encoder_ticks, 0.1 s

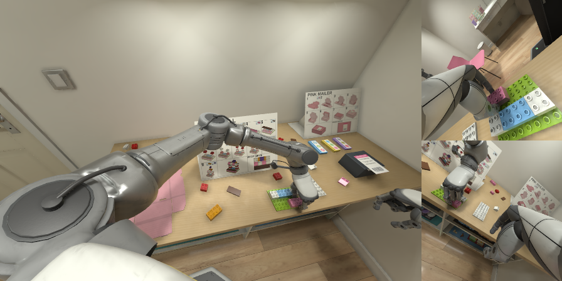R joints 46 89 -61 121 76 -36 12, 575 -372 143, 0 0 -100, 79 61 0, 22, tips 14 24 134, 16 77 136, 7 47 80, -10 43 71. L joints 76 16 -81 76 114 -56 -82, 566 -149 31, 12 -15 -98, 75 66 -1, 14, tips 15 -30 133, 19 -71 135, 7 -48 68, -11 -46 60. Torso joints 713. Base. Head 29 41. Camera 129 38 639, 66 36 -66, 48 -88 0
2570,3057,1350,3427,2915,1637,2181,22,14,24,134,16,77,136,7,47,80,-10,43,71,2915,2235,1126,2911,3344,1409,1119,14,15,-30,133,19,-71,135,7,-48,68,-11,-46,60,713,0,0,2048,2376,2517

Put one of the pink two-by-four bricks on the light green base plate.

2570,3057,1350,3428,2915,1636,2181,23,14,24,134,16,77,135,7,47,79,-10,43,71,2914,2234,1125,2909,3342,1409,1118,13,15,-29,133,19,-72,135,7,-48,68,-11,-46,60,713,0,0,2048,2376,2517
